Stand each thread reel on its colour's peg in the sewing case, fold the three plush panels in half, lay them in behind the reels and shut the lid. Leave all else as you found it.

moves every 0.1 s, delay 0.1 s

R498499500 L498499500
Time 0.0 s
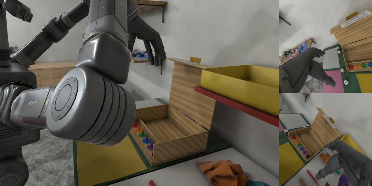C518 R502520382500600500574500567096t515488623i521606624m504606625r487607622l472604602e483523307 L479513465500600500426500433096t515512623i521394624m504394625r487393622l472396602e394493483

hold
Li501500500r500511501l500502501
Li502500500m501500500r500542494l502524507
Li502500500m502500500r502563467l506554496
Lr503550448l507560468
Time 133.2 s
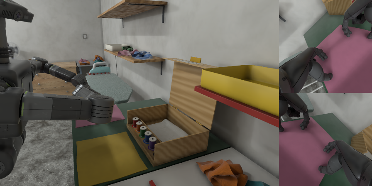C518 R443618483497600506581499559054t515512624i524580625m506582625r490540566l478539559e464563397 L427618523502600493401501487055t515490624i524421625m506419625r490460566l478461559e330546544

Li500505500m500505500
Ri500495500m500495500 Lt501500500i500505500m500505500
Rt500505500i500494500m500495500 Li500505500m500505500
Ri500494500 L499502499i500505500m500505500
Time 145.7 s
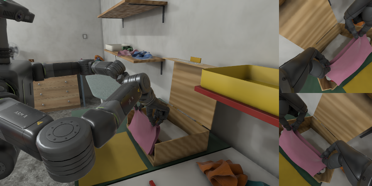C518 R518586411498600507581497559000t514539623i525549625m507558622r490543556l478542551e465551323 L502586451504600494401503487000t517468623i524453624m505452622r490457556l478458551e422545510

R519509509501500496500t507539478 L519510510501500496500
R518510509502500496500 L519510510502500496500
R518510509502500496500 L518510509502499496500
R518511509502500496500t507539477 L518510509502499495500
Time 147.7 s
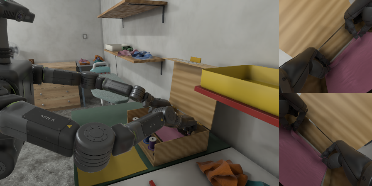C518 R555609426530593519575464556000t514540623i525550626m508559623r490543556l478542551e470566345 L540608466535593507407536490000t517467623i524453625m505452622r490457556l478458551e428560493

hold
hold
hold
R497498500t506534481i493481490m498488494r499500501l500500501 L497498500t503465483i494517491m500509493r500501501
R496497499t503515493i497496497m498497498r500499502 L496497499t500481493i498502498m501497499r500502503l501501503
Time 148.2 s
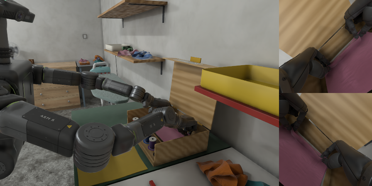C518 R555609426530593520574464556000t514540623i525550626m508559623r490543556l478542551e470566345 L540608466536593507407536490000t517467623i524452625m505452622r490457556l478458551e428560493

R495497499t502492500i501513500m498507501r500498505l500499504 L495497499t498502500i501485501m501483503r500501505l501502507
R495497499t502483501i501519500m499511502r500498508l501498505 L495497500t498510501i501481501m502480503r500501506l500502505
Rt503480502i500519499m500511502 L496497500t498515502i500480500m501482502r500501503
Rt500487501i498511499m500506501r500499505 Lt499510502i499488500m501491501r500500502l500500502
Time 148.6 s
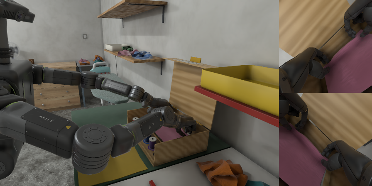C518 R554608426531593520574464556021t515530624i525565626m506568625r490541563l478540556e470566343 L539608466536593507407536490021t515471624i524436626m506434625r490459562l478460557e428560494

Rt500496500i499503500m500501500r500500502l500500502 Lt500503500i499496499m500498500r500500502
hold
Rt500501500l500500502 Li500501500r500500502l500500501
Ri500499500 Lm500501500
Lr500501501
Rl501499501 Lr500501501
hold
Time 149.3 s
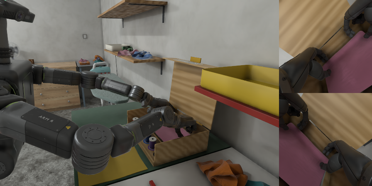C518 R554608426530593520574464556033t515523624i524571625m506571625r490541566l479539560e470566343 L539607466536593507407536490032t515477624i523430625m506430625r490460566l478460559e427560494

hold
R497491500500500501500 L497492500499500501500
R495483499499500502500 L495484499
R493475498499500503500e503484496 L493476498498500503500e500484506
R490474497498500504500 L490474497498500504500
R488473496497500505500 L488473496498500505500
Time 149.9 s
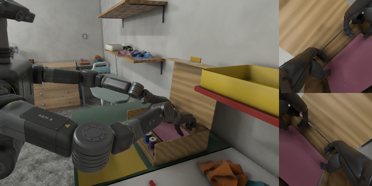C518 R553603425528594519575466557033t515523624i524571625m506571625r490541566l479539560e470563342 L537603465534594506407534489032t515477624i523430625m506430625r490460566l478460559e427557496

R485475495497500506500 L485475495497500506500
R483475494497500507500 L483476494497500507500
R481477492497500507500 L481476493497500507500
R479478491497500507500 L479479491497500507500
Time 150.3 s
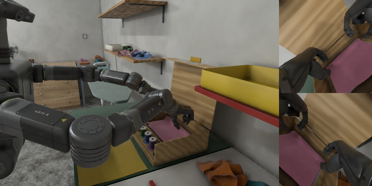C518 R547593423521597516578474557033t515523624i524571625m506571625r490541566l479539560e471557339 L532593463526596503404527488032t515477624i523430625m506430625r490460566l478460559e427551500

R478480491497500507500 L478480491497500507500
R480484493497500506500 L480485493497500506500e499488505
R485489495498500504500 L485489495498500504500
R491494497 L491495497
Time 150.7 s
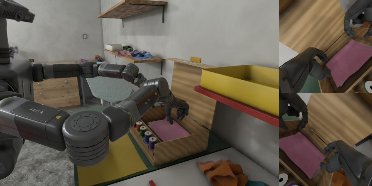C518 R539586420512599512580483558033t515523624i524571625m506571625r490541566l479539560e470553335 L523586460518598499402517487032t515477624i523430625m506430625r490460566l478460559e425546503

hold
L499499500500500501500
L499499501
hold
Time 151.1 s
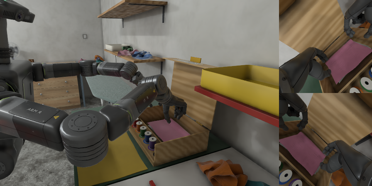C518 R537585419510599512580485558033t515523624i524571625m506571625r490541566l479539560e470552334 L521585459515599499402515487032t515477624i523430625m506430625r490460566l478460559e425545503

hold
R490498496499500501500t500494500i500506500m500506500 L489498496499500500500t500506500i500494500m500494500
R481497489t500488500i500512500m500512500e495496485 L480497491499500501500t500512500i500488500m500488500
R472495482499500502500t500488500i500511500m500511500e492495477 L469496486499500502500t500512500i500488500m500488500
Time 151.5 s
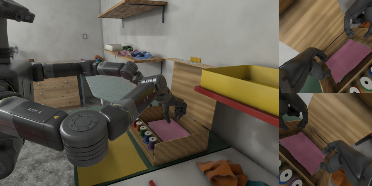C518 R536585419509599511580486558035t515522624i524572625m506572625r490541566l479539560e470552333 L520585459515599499402514487035t515478624i523428625m506428625r490460566l478460559e425545504

R467495479499500503500i500507500e490495474 L464496483499500503500m500493500
R464496478498500504500 L461497483498500503500
R464497478498500504500 L462498482498500504500
R464498479498500503500 L462499482498500504500e495497507
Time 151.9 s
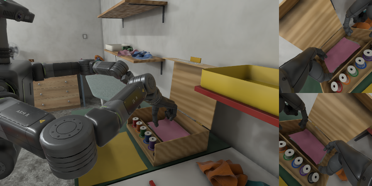C518 R523584411506599510581489558058t515510624i524583625m506583625r490541566l479539560e465550322 L507583453512599497402512487058t515489624i523417625m506417625r490460566l478460559e422544509

R464499479498500503500 L462500481499500504500
R464499479499500503500 L462499481499500503500
R464499479499500503500 L463500481499500503500
R464502479499500503500 L463503481499500503500
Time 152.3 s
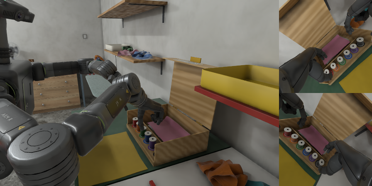C518 R509583403502600508581493558058t515510624i524583625m506583625r490541566l479539560e459549312 L492583446508600495401507486058t515490624i523416625m506417625r490460566l478460559e420543512

R464504480499500503500 L463505481499500503500e500501500
R464508480 L464508480e502501498
R464510480499499502500 L464510480499500502500e503503496
R464512480 L464513479e505507494
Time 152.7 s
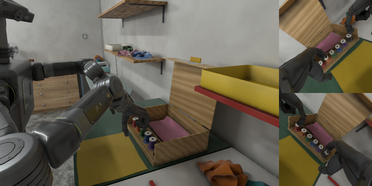C518 R494585395499600507581496558058t515510624i524583625m506583625r490541566l479539560e450548302 L477585438505600494401504486058t515490624i523416625m506417625r490460566l478460559e420544512

R466512481499500502500 L466513480499500502500
R472512485499500502500 L472512484
R480508490 L481508489
R489504496 L489504494500501501500
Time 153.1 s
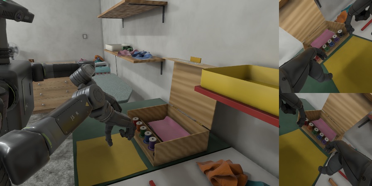C518 R481591387497600506581499558058t515510624i524583625m506583625r490541566l479539560e440547294 L464591431503600493401502486058t515490624i523416625m506417625r490460566l478460559e422547509

hold
hold
hold
R496506499 L497506500
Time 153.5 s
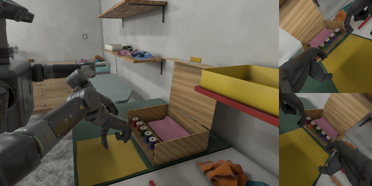C518 R478592386497600506581499559058t515510624i524583625m506583625r490541566l479539560e438547293 L461592429502600493401501487058t515490624i523416625m506417625r490460566l478460559e422548508

R493513498 L495513499
R490521496499501500500 L493521498
R491524497 L492525497499501501500
R492528497500501500500 L493528498e498514499
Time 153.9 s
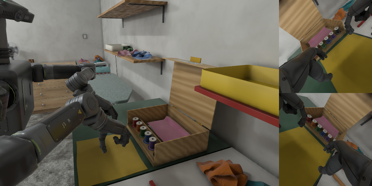C518 R476597385497600506581500558058t515510624i524583625m506583625r490541566l479539560e437548292 L460597429502600493401501487058t515490624i523416625m506417625r490460566l478460559e422551508

R494529498 L495529499
R496529499 L497529500
R497528500 L497528499
R498523500 L498523500
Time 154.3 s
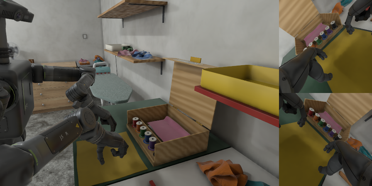C518 R474607384496600506582500558058t515510624i524583625m506583625r490541566l479539560e436549292 L458607428501600493401500488058t515490624i523416625m506417625r490460566l478460559e421557508

R499516500 L498516500
R499508500 L499508501
hold
hold
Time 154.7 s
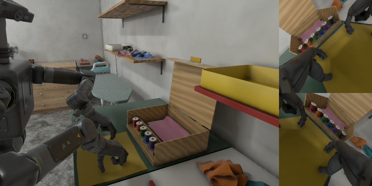C518 R474616384496600506582500558058t515510624i524583625m506583625r490541566l479539560e437551292 L457616428501600493401500488058t515490624i523416625m506417625r490460566l478460559e420562507

hold
R499499501 L499500500
R499500501 L499501500
R499502501 L499502500
R499503501 L499502500
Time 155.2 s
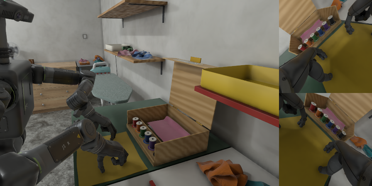C518 R474617384497600506582500558058t515510624i524583625m506583625r490541566l479539560e437552292 L457617428501600493401500488058t515490624i523416625m506417625r490460566l478460559e420563507

R499503501 L499502500
R499502501 L499503500
R498502500
Lt500500501
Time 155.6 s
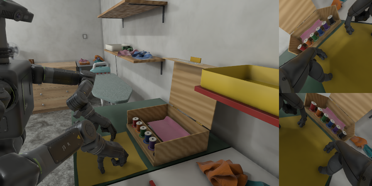C518 R474618384497600506582499558058t515510624i524583625m506583625r490541566l479539560e437552293 L458617428501600493401500487059t515490624i523416625m506417625r490460566l478460559e420563507

R499502500m501501501
R499502501 Li501500500
Rt500501501 Lt501500500m500500501
hold
Ri499500500
hold
R499503501500500501500
Rt500501500i500497500m500498500 Lt501497500i500503500m500503500
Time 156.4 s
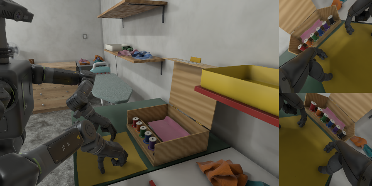C518 R474618384497600506582499557058t515510625i523584625m506583625r490541566l479539560e437552293 L458617428501600493401501487058t515490625i524417625m506417625r490460566l478460559e420563507

R499502501t500503500i500495500m500495500 Lt500495500i500505500m500505500
hold
Ri500495500m500495500 Li500505500m500505500
Ri500495500m500495500 Li500505500m500505500
Ri500495500m500495500 Lt501496500i500505500m500505500
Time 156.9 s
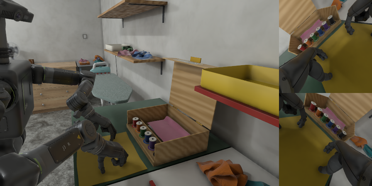C518 R474617385497600506582499557055t515510625i523579625m506581625r490541566l479539560e437552293 L458617428501600493401501487054t514489625i524421626m506419625r490460566l478460559e420563507

Rt500499500i500495500m500495500 Lt501500500i499506500m500505500
Ri500495500m500495500 Li499506500m500505500
Ri500494500m500495500 Li500506500m500505500
Ri500494500m500495500 Li500506500m500505500
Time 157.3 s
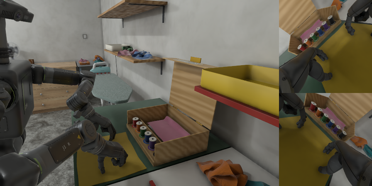C518 R474617385497600506582499557052t514509625i523575626m506578625r490541566l479539560e437552293 L458617428502600493401501488050t514488625i524425626m506422625r490460566l478460559e420563507

R498502499i500494500m500495500 Li500507500m500505500
Ri500493500m500495500 Li500507499m500505500
Ri500493499m500495500 Li500508499m500505500
Rt501499500i500492499m500495500 Li499508499m500505500
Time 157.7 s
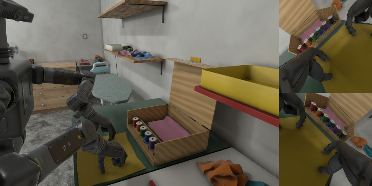C518 R474617385497600506582499558047t514509625i524569626m506574625r490541566l479539560e437552293 L458617428502600492401501488046t515489625i524431626m507426625r490460566l478460559e420563507

Ri500492499m500495500 Lm499505500
Rm500495500 Li500505500m499506500
Ri499493500m499495500 Li500505500m499501500
Ri499493500m499495500 L497503501i500505500
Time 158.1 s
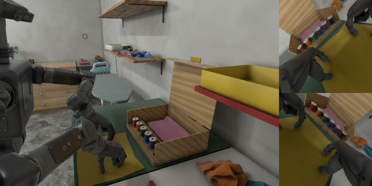C518 R474617385497600506582499558042t514509625i524563626m507570625r490541566l479539560e437552293 L458617428502600492401501488041t515489625i524438625m507428626r490460566l478460559e420563507

Ri499492499m499495500 Li500505500
R498503499i500490499m500495500 Li500505500
Ri500491499m500495500 Li500506500m500501500
Ri499496499m500495500 Li500507499
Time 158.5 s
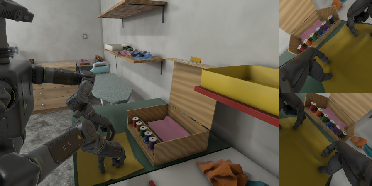C518 R474617385497600506582499558037t514509625i524557627m506565625r490541566l479539560e437552293 L458617428502600492401501488038t514488624i524444626m506428625r490460566l478460559e420563507

R498502499i499498499m500495500 L498502501i499508498
Ri499500499m500494500 Lt501488499i498506498m499504499
Rt501511499i499494498m499496498 L498503501t502471495i496511495m499513496r500500498l501500498
R498503499t502529495i497487494m499488494r500500498l500500498 Lt504457487i495516491m499520492r500500497
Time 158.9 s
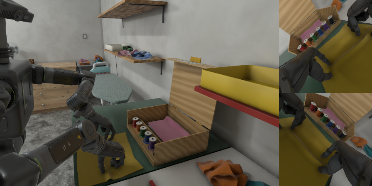C518 R474617385497600506582499558031t515509625i523550625m507561626r490541566l479539560e437552293 L458617428501600492401500488032t515487624i524452625m507428625r490460566l478460559e420563507

Rt504544487i494481490m498481490r500500497l500500497 Lt504460484i494518491m499521492r500500497l501499497
Rt504543484i494484490m499480490l501500497 Lt504466485i494517491m499515495r500500497
Ri495487493m500486494r500500497l501501497 Lt504466484r500500497l500500498
Rr500500497 Lt505464483m500510496r500500497l500500498
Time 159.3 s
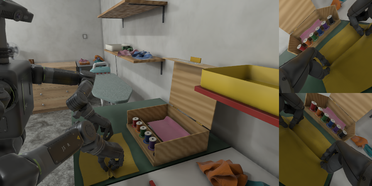C518 R473618384496600506582500557001t516527623i522541622m504546619r490540563l479539557e437552292 L457618427501600492401500488003t515469622i523456624m505446620r490460562l479460556e420563507

R500501501t504536484m500490495l500500498 Lt505463483m500511496r500500497l500500498
R500502501t504538483i495486492m499487494r500500497l500500498 L500503501m500512495r500499497l500499498
Rl500500498 Lt505463482m499513495l500499498
Rt504539482m499486493r500501497l500501498 L499503501t504462481r500499498l500499498
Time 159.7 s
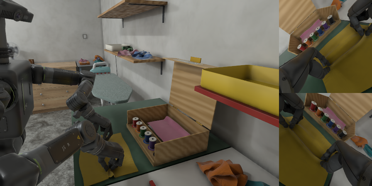C518 R474618384496600506582500557000t516528623i522542622m505545620r490540560l479540554e437552293 L457618428501600493401500488002t516468623i524455624m507448621r490460559l478459553e420563507

Rl500501498 L499502501r500499498l500499498
Rm499486492 Lm500512494
Rt504540482r500501499l500501499 Lr499499499
R500502500 Lr499498500
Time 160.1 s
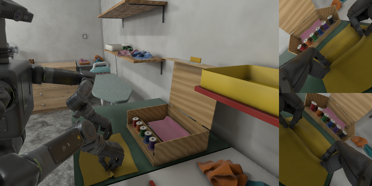C518 R474618385496600506582500558000t516528623i522542623m505543621r490541557l479541552e437552293 L457618428501600492401500488001t516468623i524455624m505449621r490458556l478458551e420563507

Rr499501499
Rt504540481m498485491r499501499 Lt504461481r500499500
Ri494485491
R499502500
Lm497513493
Lt504461480
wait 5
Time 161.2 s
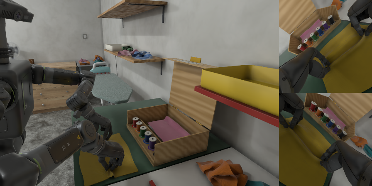C518 R474618384496600506582500558000t517529623i522543623m506543622r490542556l478542551e437552293 L457617428501600493401500488001t516468623i524454624m507449622r490457556l478458551e420563507

L499502501
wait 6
R499495500 L500496500
R499488500 L500489500
R500480501 L499480500
R500474501 L498474501
R500470501 L499471502
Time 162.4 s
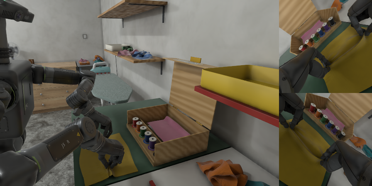C518 R474615384496600506582500557000t517529623i523543623m506543622r490542556l478542551e436551292 L458615428501600493401500488001t516467623i524454624m508449622r490457556l478458551e421562507

R500469502 L500470502e504481501
R502469503 L501469503e503479501
R503469505499499500500 L503469504500499500500
R505469506 L504469506
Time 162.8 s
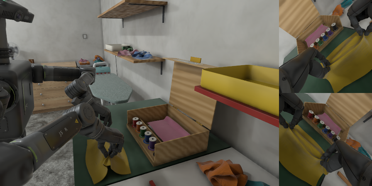C518 R474604385496600506582500557000t517529623i523543623m506543622r490542556l478542551e436549292 L458604428501600493401500487001t516467623i524454624m508449622r490457556l478458551e422555508

R505472507500499500500 L504472507
R506477507 L504477507
R507482508500499500500 L505482507500499500500
R510486510 L508487509
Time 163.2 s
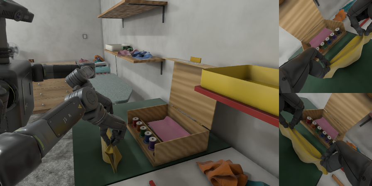C518 R477591387496600506581500558000t517529623i523543623m506543622r490542556l478542551e439548294 L460591430501600493401500487001t516467623i524454624m508449622r490457556l478458551e422549509

R512489512500499500500 L511489511
R516491514 L514491514500499500500
R519492516500499500500 L517492516
R522493518500499500500 L521493518500499500500e495494507
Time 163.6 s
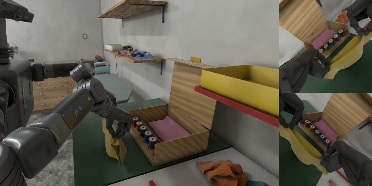C518 R482587391496600506580500559000t517529623i523543623m506543622r490542556l478542551e445549298 L464587434501600493401500485001t516467623i524454624m508449622r490457556l478458551e420546511

R523495519 L522495519500499500500e496494505
R520497516 L518496516
R514498512500499499500e510499511 L512498512500499499500
R507498506 L506498506
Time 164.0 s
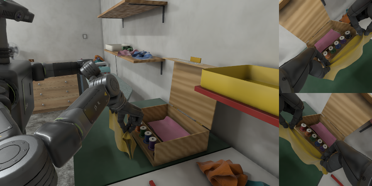C518 R492585398495600505580500560000t517529623i523543623m506543622r490542556l478542551e453551306 L473585441501600493401499484001t516467623i524454624m508449622r490457556l478458551e419545514

hold
L499499501
hold
hold
